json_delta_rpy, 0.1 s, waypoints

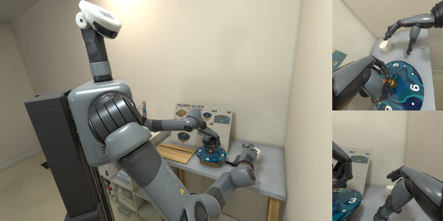R 626 2 77, 29 75 -60, 79 16 59, 96, tips 17 -13 122, 29 104 124, 6 107 125, -18 107 121. L 524 115 87, -11 1 -99, -99 13 11, 0, tips 17 -34 108, 25 -56 110, 6 -45 63, -14 -43 56. Base. Camera 105 -595 592, 24 92 -30, 95 -28 -11

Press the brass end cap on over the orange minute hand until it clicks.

{"right": {"position": {"x": -1.1, "y": 0.1, "z": 0.3}, "rotation": {"roll": 0.2, "pitch": 0.5, "yaw": 0.1}, "thumb": {"thumb_x": 0.2, "thumb_y": 0.4, "thumb_z": -0.2}, "index": {"index_x": 0.5, "index_y": 1.7, "index_z": 0.0}, "middle": {"middle_x": 0.0, "middle_y": 0.3, "middle_z": -0.1}, "ring": {"ring_x": 0.1, "ring_y": -1.0, "ring_z": 0.1}}, "left": {"position": {"x": 0.1, "y": 0.0, "z": -1.7}, "rotation": {"roll": -0.2, "pitch": -0.4, "yaw": 0.0}, "thumb": {"thumb_x": 2.3, "thumb_y": -8.0, "thumb_z": -4.1}, "index": {"index_x": -1.0, "index_y": 7.0, "index_z": -4.5}, "middle": {"middle_x": 0.0, "middle_y": 0.5, "middle_z": 0.3}, "ring": {"ring_x": 0.2, "ring_y": -0.1, "ring_z": 0.8}}, "base": {"forward": 0.0, "left": 0.1, "turn_left": 0.0}}
